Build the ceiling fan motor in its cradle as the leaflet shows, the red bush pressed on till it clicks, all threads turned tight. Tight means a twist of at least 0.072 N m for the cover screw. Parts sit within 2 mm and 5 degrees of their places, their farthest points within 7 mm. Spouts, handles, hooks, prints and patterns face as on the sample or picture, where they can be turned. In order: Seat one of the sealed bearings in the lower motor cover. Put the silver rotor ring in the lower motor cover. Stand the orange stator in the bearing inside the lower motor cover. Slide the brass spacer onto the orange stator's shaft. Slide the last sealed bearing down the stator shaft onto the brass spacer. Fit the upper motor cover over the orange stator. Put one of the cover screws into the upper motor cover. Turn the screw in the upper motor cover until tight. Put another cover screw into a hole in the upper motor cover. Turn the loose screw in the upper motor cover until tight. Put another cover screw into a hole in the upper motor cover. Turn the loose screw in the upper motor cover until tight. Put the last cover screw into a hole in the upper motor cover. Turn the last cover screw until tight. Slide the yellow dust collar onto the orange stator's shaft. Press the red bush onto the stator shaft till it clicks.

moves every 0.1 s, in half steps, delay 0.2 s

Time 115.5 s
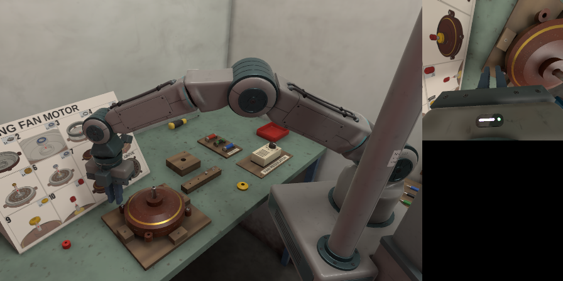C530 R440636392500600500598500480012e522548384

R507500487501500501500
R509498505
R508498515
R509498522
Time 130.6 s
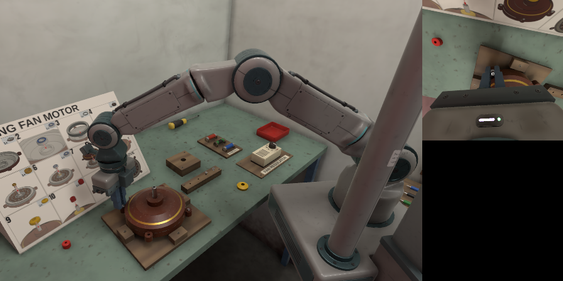C530 R444636390500600501538499592008e524544392

hold
hold
hold
R500500500500500500500
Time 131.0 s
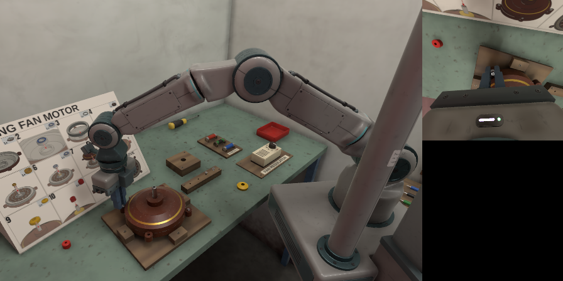C530 R444636390500600501539500592008e524543392

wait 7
R500500500500500500510
R500500500500500500506
R500496500
R501484499
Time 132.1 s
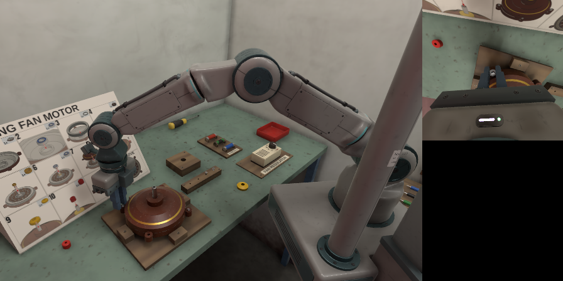C530 R444636390500600501539500592018e524544392

R504468501499502499500
R516448512
R532438527500504500500
R558450549500510500500
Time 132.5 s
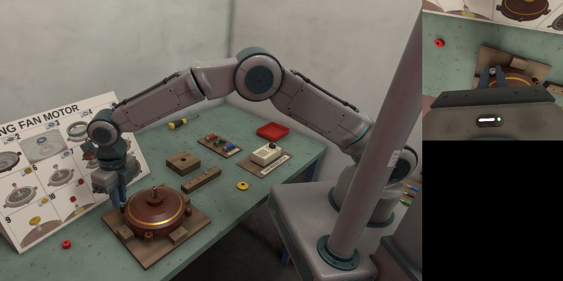C530 R444632390501600500540500592014e526540392

R578476566500516500500
R587498577499518499500
R589508575499518499500
R589514572500518500500
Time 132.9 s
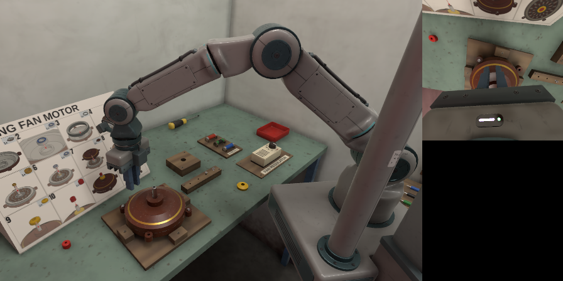C530 R454624398500600500545500589014e534529396

R589518572500518500500
R587520574501518499500
R587522577501518499500
R587526574500516500500
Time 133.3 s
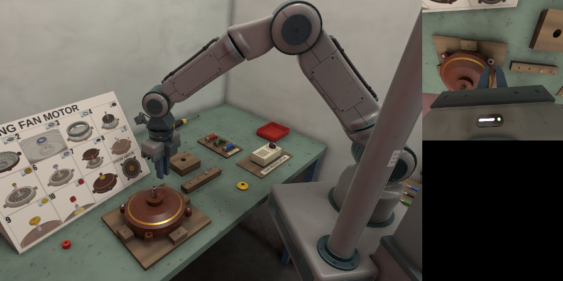C530 R475628415500600499558501582014e546518404

R587526571499516499500
R580526567499514499500
R568526559501512499500
R549524541
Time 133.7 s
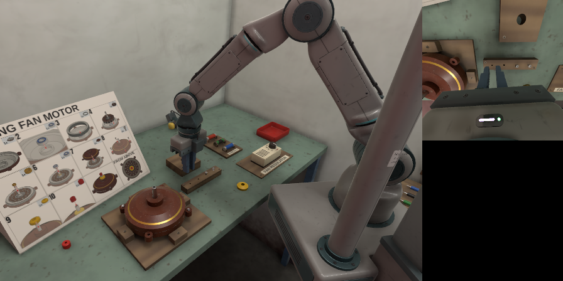C530 R492633430500600499567501574014e553514411

R529518525
R510510510500500500500
R503504503
hold
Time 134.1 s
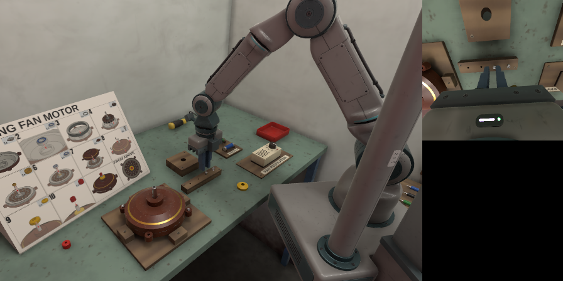C530 R501637438500600500570500572014e554514414

hold
R500500500500500500503
R499504501
R497508503
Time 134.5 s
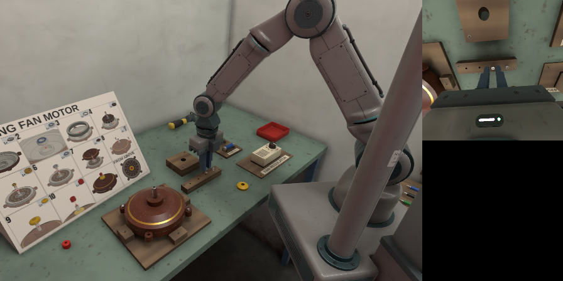C530 R501638438500600500570500572014e554514414

R497510503
R500510503
R501510501
R500510500
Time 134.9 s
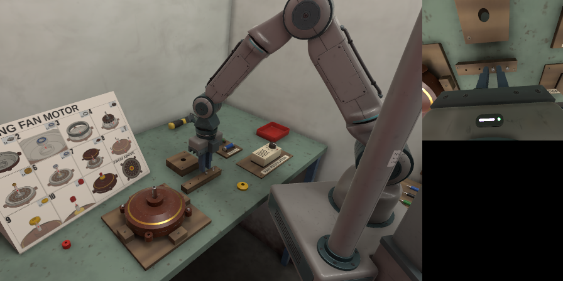C530 R501639438500600499570500572017e553515414

R500510500
R500508500
hold
R500502500
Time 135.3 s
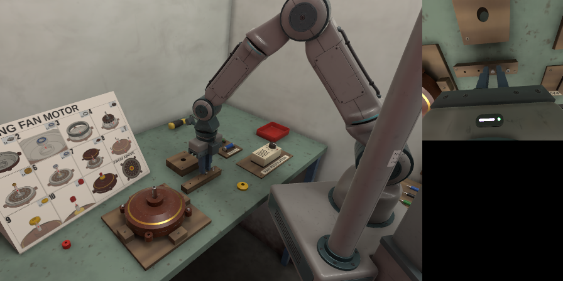C530 R501641438500600499570500572017e552516415

hold
hold
R501500499500500500483
hold
hold
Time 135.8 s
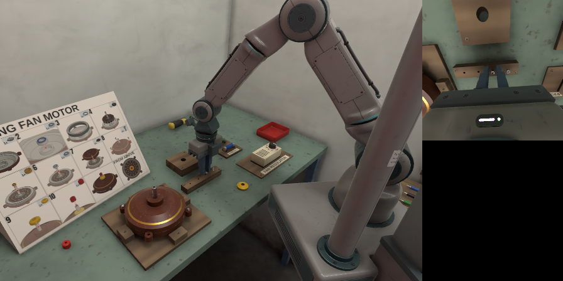C530 R501642438500600499570500572014e552516415

hold
R500496500
R500486500
R493474496
R471464478500506500500
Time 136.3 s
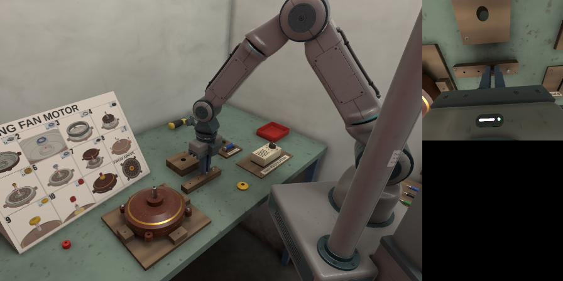C530 R501641438500600499570500572008e552516415

R446462458500514500500
R427466443500522500500
R417470436500526500500
R413474435501528501500
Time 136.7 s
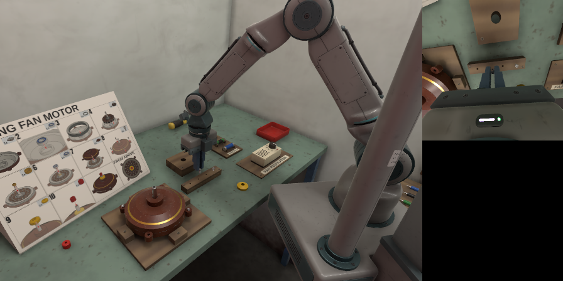C530 R492633431500600499576500565008e551515409

R414476433501528501500
R420482436500526500500e462528453
R429488444500522500500
R451502462
